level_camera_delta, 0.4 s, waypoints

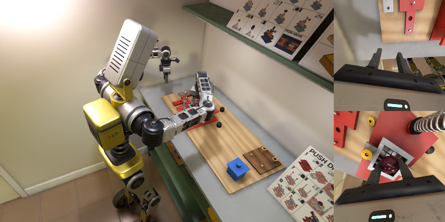R 204 855 1028, 0 100 -1, 93 0 -36, 48. L -5 803 1244, 0 100 0, 15 0 -99, 42. Base. Camera 987, 0 66 75, 100 0 0

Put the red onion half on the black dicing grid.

R500510500500500500497 L500500500 B500500500
